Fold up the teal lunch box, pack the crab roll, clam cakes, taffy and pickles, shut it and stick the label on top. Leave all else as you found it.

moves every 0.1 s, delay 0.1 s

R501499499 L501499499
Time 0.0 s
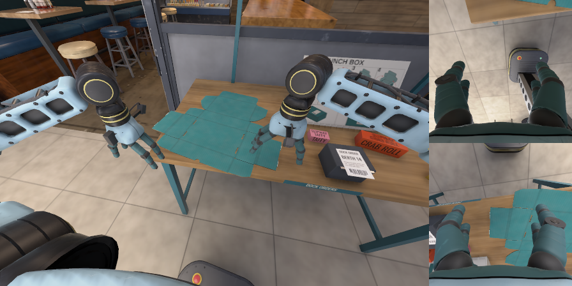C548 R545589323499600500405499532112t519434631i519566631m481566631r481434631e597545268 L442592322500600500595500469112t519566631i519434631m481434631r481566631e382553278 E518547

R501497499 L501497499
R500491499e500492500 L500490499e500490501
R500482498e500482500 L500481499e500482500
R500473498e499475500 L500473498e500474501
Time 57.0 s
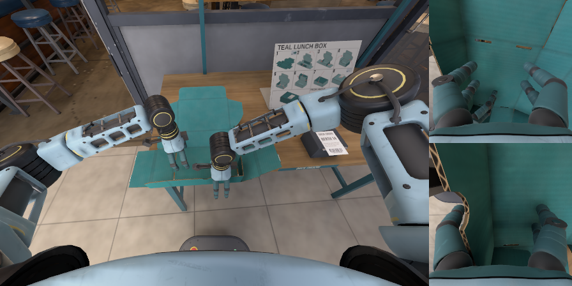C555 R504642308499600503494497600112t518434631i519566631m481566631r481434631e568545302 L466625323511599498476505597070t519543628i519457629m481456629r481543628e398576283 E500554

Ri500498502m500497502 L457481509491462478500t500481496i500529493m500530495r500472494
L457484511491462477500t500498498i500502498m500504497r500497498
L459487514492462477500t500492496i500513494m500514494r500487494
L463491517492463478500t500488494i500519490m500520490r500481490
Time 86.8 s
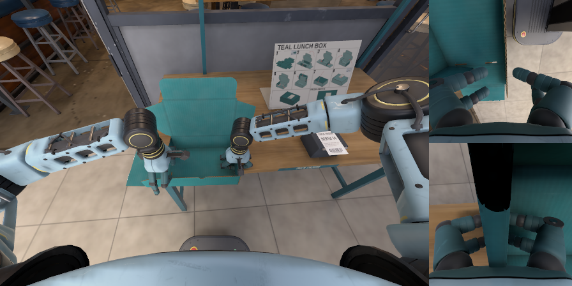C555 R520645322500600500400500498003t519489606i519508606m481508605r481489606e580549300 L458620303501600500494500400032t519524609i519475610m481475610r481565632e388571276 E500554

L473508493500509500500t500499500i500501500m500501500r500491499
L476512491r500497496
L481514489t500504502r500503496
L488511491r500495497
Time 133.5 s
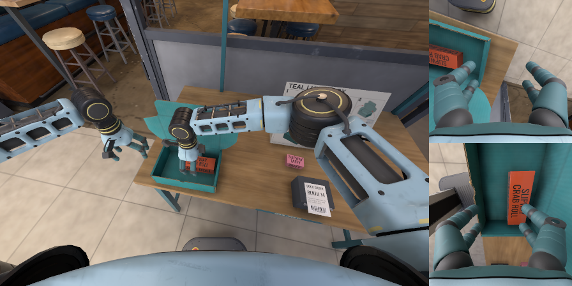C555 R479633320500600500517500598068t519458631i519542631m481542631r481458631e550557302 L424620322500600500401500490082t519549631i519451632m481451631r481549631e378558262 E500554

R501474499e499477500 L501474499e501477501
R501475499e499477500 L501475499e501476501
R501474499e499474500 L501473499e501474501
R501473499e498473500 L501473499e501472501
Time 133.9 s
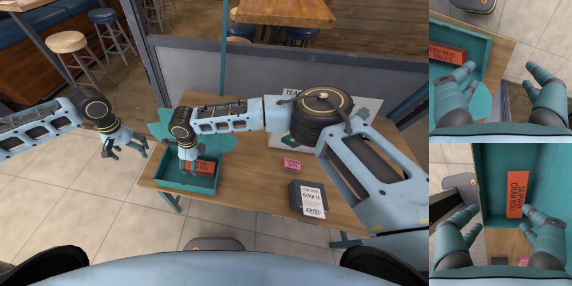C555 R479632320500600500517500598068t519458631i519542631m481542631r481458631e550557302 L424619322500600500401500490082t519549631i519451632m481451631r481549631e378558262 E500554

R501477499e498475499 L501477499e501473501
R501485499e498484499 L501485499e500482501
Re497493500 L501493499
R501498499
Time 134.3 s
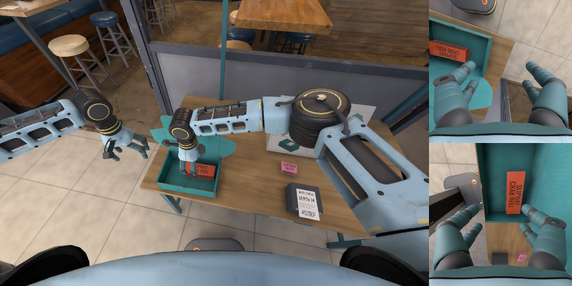C555 R478634320500600500517500598068t519458631i519542631m481542631r481458631e550557302 L424620322500600500401500490082t519549631i519451632m481451631r481549631e378558262 E500554

hold
hold
hold
R506501495500486500500t500492500i500508500m500508500r500492500 L484493502500489500500
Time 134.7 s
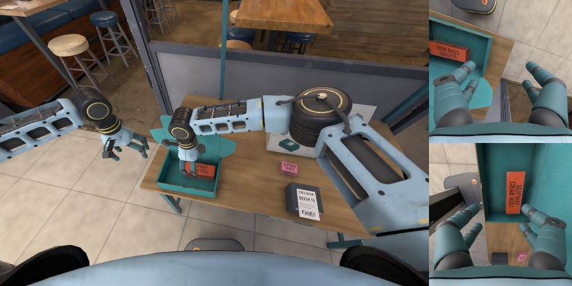C555 R479633320500600500517500598068t519458631i519542631m481542631r481458631e550556302 L424620322500600500400500490082t519549631i519451632m481451631r481549631e378557262 E500554

R512504490500472500500t500480500i500520500m500519500r500480500 L466487506500476500500
R518507485500462500500t500478500i500523500m500523500r500477500 L448481511500465500500
R522509482500459500500e521500501 L439478513500459501500
R525509480500458500500e521498501 L434476515500457501500
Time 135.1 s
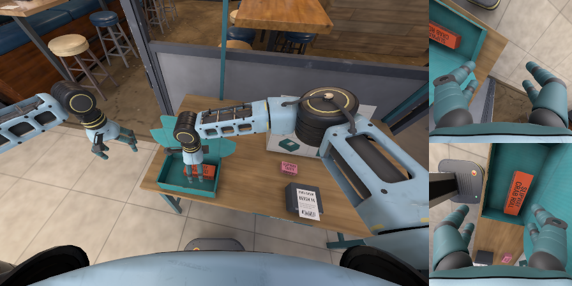C555 R482635317500600500486500599108t519438631i519561632m481561632r481439632e553556302 L412616325501600500407500463082t519549631i519451632m481451631r481549631e377556258 E500554

R526510479499458500500e522498500 L432476515500456501500
R526510479499458500500e521498500 L433476514501456501500
R526510479499458499500 L437477513501458501500
R526510479500458499500 L447481511500465501500
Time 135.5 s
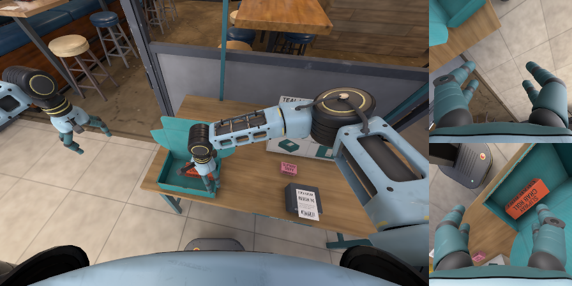C555 R491640310499600500440499580112t519434631i519566631m481567631r481434631e561556302 L389609331501600500438500421082t519549631i519451632m481451631r481549631e375554255 E500554

R526510479500458499500 L460485508500472501500
R526510479500458500500 L477491504500483501500
R526511479499458500500e515496498
R526510479499458499500e514494498 L498497500
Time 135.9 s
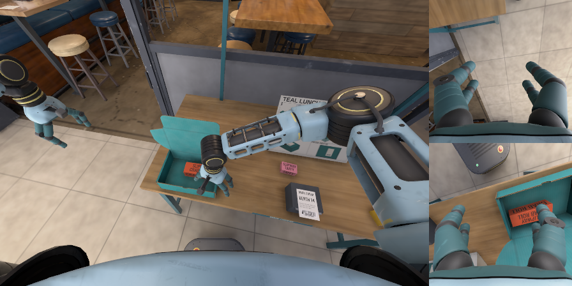C555 R500643303499600501409499541112t519434631i519566631m481567631r481434631e568555302 L376604333501600500465500406082t519549631i519451632m481451631r481549631e376553257 E500554

R525510479499458499500
R525510479500458499500
R525510479500458500500
R525510480500458500500
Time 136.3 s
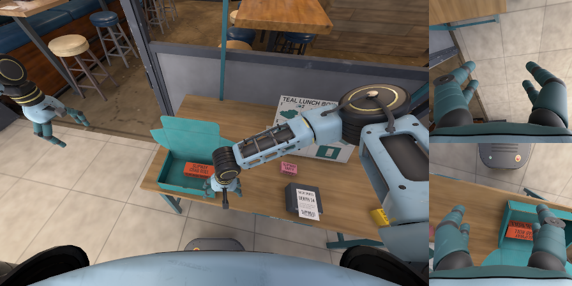C555 R508647296500600500400500491112t519434631i519566631m481567631r481434631e573554301 L375604334500600500466500406082t519549631i519451632m481451631r481549631e376553257 E500554

R525510480500458500500
R525510479500457499500e508493498
R525510479500458499500e510497497
R523509481500460499500e516508494
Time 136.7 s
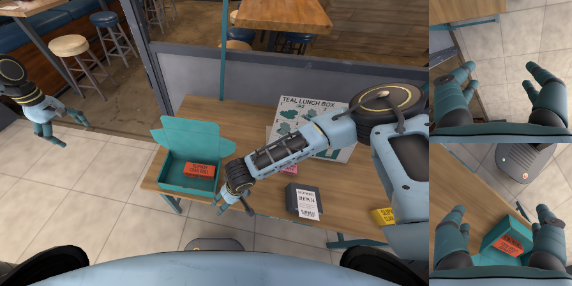C555 R516650289499600500417500444112t519434631i519566631m481567631r481434631e578552300 L375604334500600500466500406082t519549631i519451632m481451631r481549631e376553257 E500554

R520508483500465499500e522515492
R514505489500476500500e517512493
R508503493
hold
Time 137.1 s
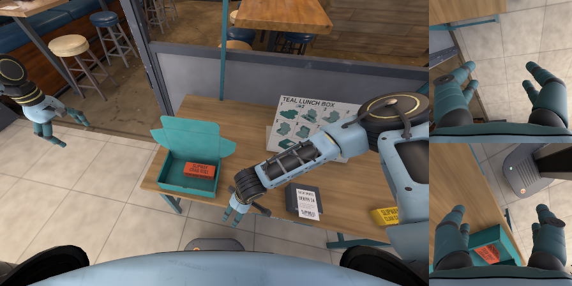C555 R522653284499600500444500417112t519434631i519566631m481567631r481434631e584555298 L375604334500600500466500406082t519549631i519451632m481451631r481549631e376553257 E500554

hold
hold
hold
B501499498
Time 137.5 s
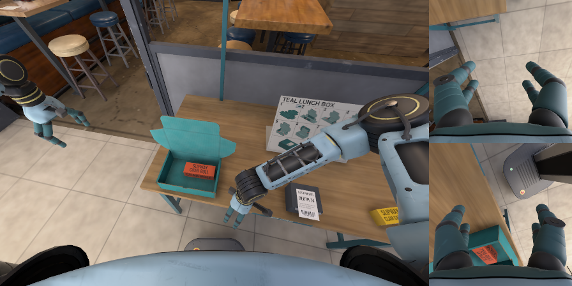C555 R523653284500600500445500416112t519434631i519566631m481567631r481434631e585556297 L375604334500600500466500406082t519549631i519451632m481451631r481549631e376553257 E500554

B505495493
B510489486
B516482478
B521476471
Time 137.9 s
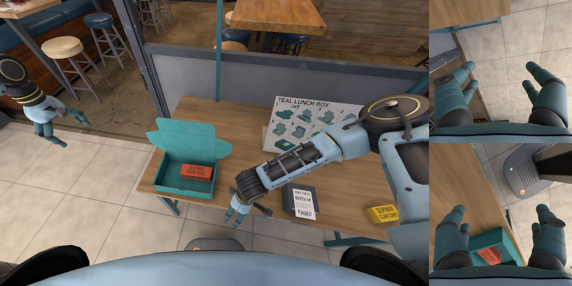C555 R523653285500600500445500416112t519434631i519566631m481567631r481434631e585556298 L376604334500600500466500406082t519549631i519451632m481451631r481549631e376553257 E500554

B526470464
B530466458
B533461453
B536457448
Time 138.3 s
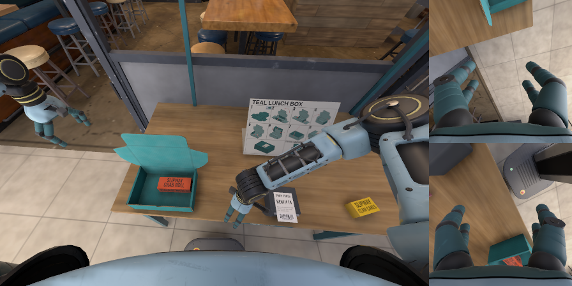C555 R523653284500600500445500416112t519434631i519566631m481567631r481434631e582556297 L376604334500600500466500406082t519549631i519451632m481451631r481549631e374553253 E500554

B539453444
B541451441
B542449438
B543447436
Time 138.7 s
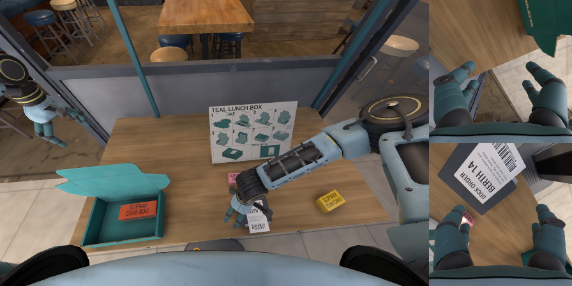C555 R523653284500600500445500416112t519434631i519566631m481567631r481434631e581556296 L376604334500600500466500406082t519549631i519451632m481451631r481549631e373553251 E500554

B544446435
R501499498500500500500 B544446436
B543447437
B542449439
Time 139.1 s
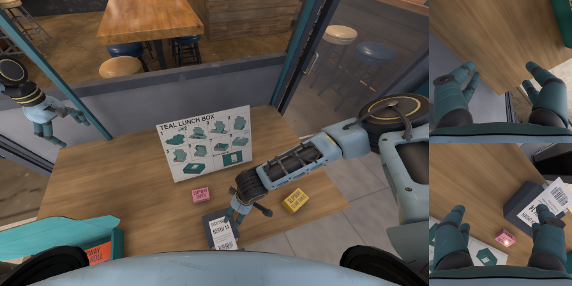C555 R523653284500600500445500416112t519434631i519566631m481567631r481434631e581556296 L375604333500600500466500406082t519549631i519451632m481451631r481549631e372553251 E500554

B540452441
B538455445
B535458449
B532462455
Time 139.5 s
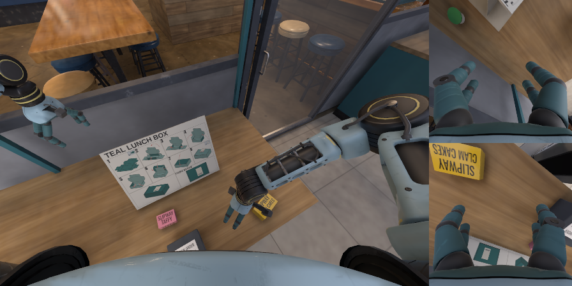C556 R522653284500600500445500416112t519434631i519566631m481567631r481434631e581556296 L375604333500600500466500406082t519549631i519451632m481451631r481549631e372553251 E500554

B528468461
B524473467
B519479473
B514484480
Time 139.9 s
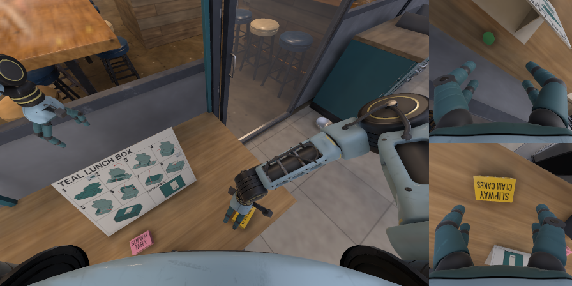C556 R522653283499600500445499416112t519434631i519566631m481567631r481434631e582556296 L375604333500600500466500406082t519549631i519451632m481451631r481549631e373553253 E500554

B508490488
hold
hold
hold
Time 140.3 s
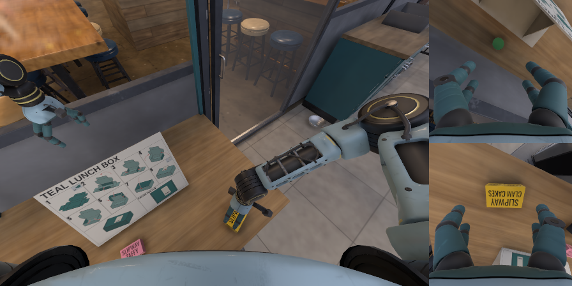C556 R522653284499600500445499416112t519434631i519566631m481567631r481434631e584556297 L375603333500600500466500406082t519549631i519451632m481451631r481549631e375553256 E500554

hold
hold
hold
hold
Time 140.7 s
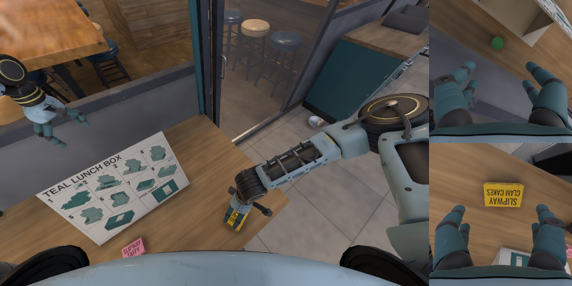C555 R523653284500600500445500416112t519434631i519566631m481567631r481434631e585556297 L375604334500600500466500406082t519549631i519451632m481451631r481549631e376553257 E500554

hold
hold
hold
hold
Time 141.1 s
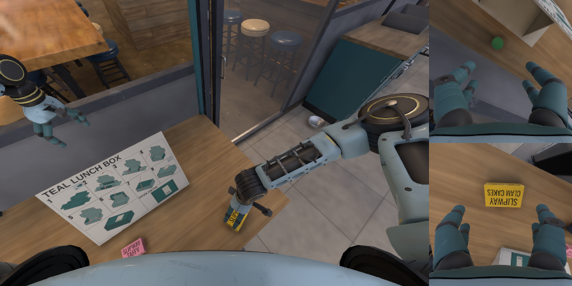C555 R522653284500600500445500416112t519434631i519566631m481567631r481434631e585556297 L375604334500600500466500406082t519549631i519451632m481451631r481549631e376553257 E500554

hold
R503511495500501500500e504517496 L506514501500501500500
R505523491500503500500e507529493 L509530503500502500500
R506532489500504500500e509539489 L511545505500503500500
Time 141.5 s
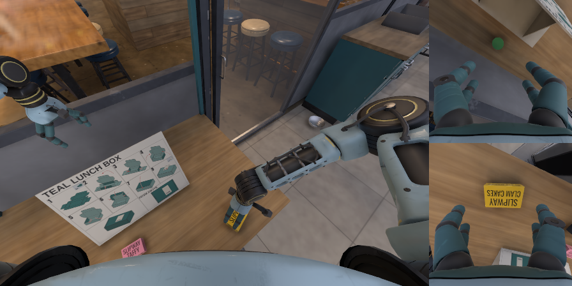C555 R523655283500600500445500417112t519434631i519566631m481567631r481434631e585557297 L376606334500600500465500406082t519549631i519451632m481451631r481549631e376553257 E500554

R507536490e507536489 L511552505
R505537493501502500500e503536488 L508556503501502500500
R503537495e502534487 L505557501
R501534496e499529489 L502558499
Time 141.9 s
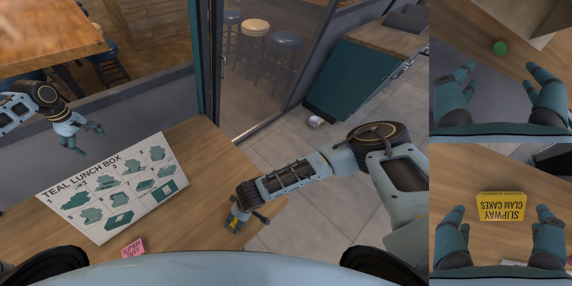C555 R524667281500600500442500419112t519434631i519566631m481567631r481434631e587570293 L379624336500600500463500407082t519549631i519451632m481451631r481549631e377557260 E500554

R501530497 L501558499
R501519499 L501556499
L501552499
R501503500 L501542498
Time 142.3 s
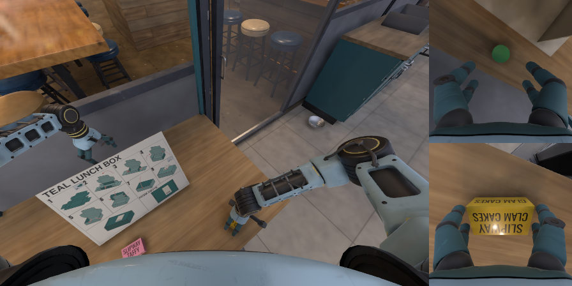C555 R525677280500600500442500419112t519434631i519566631m481567631r481434631e586579290 L379645336500600500462500407082t519549631i519451632m481451631r481549631e380563263 E500554

L501531498
L501518498
hold
hold
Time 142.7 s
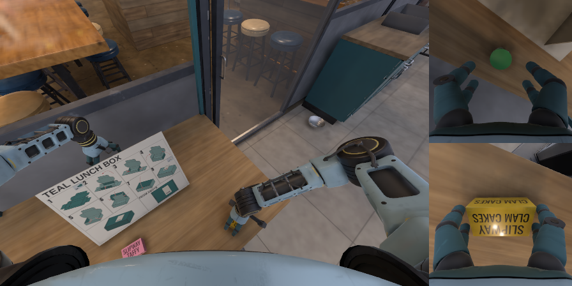C555 R525677280500600500442500419112t519434631i519566631m481567631r481434631e586579290 L379655336500600500462500407082t519549631i519451632m481451631r481549631e382568266 E500554

hold
hold
Rt500506500i500495500m500494500r500505500 L501513499t500496500i500504500m500504500r500495500
L501528499
Rt500506500r500505500 L501540499t500496500m500505500
